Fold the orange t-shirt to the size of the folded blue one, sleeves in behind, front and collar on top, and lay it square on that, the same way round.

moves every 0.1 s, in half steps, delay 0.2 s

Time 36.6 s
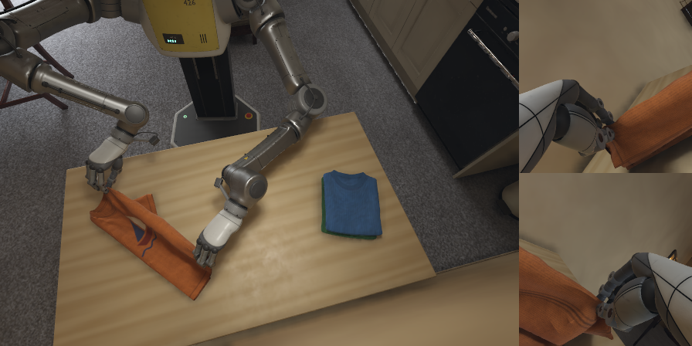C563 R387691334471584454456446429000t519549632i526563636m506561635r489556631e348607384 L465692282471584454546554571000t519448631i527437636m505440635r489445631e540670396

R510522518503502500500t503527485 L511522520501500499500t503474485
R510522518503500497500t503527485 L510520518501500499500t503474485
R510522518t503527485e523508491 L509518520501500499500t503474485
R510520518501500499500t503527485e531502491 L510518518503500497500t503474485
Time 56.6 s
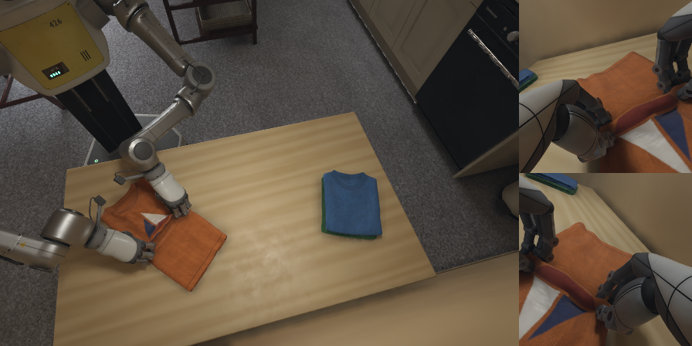C563 R415713293512598515588496452000t518546631i528562635m506563635r489558631e312623305 L433713320492598483419504559000t518453631i526437635m506436635r489440632e449678427

R499496504t503527486 L499496501t502475487
R499490504t503527486 L500490503t502475487
R500482503t503527486i496480491 L500484503t502475487
R500474503t503527486m499488495 L500476503t503474487
R499470504t503527486 L500470503t503474487e506482494
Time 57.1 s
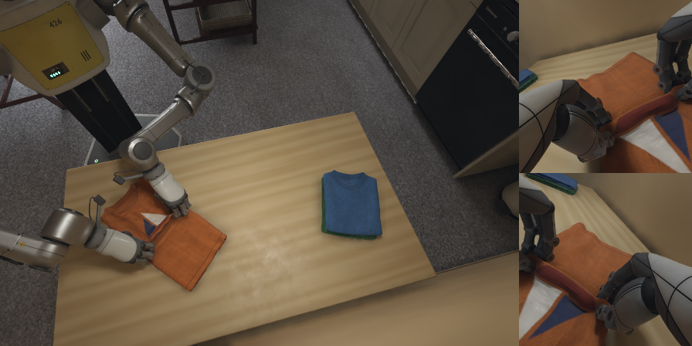C563 R415712293512598515588497452000t518547631i526563635m506563635r489558631e311622305 L433712320492598483419504559000t518453631i526437634m506436635r489441632e449678427

R499468504t503527486 L500468503t503474487i496519493m500510496r500501500e507480493
R500466503t503528486 L500468503t503474487
R500464503t503528486 L500466503t503474486i496520492m499511495r500501500
R500464503t503528486r500499500 L500462503t503473486i497520491m499511495r500502500
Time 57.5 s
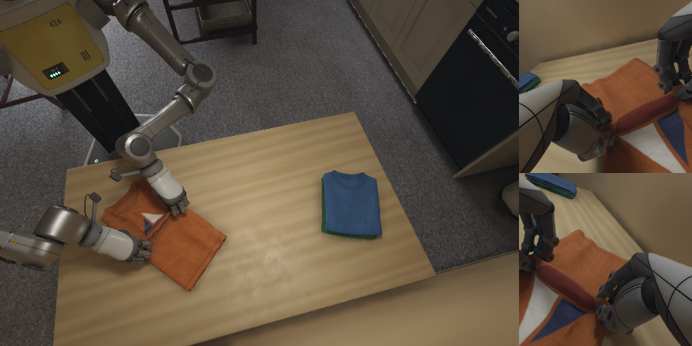C563 R415707293512598515588497452000t518547632i526563635m506562635r489557631e310619305 L433707320492598483419504559000t518452631i525437635m506436635r489441632e450674426

R500462503t503528485i495479491e500484503 L500462503t503473486
R500462503t503528485 L499462501t503473486
R500462503t503528486m500488495 L500462503t503473485m500511495
R500462503t503528486 L500462503t503473485
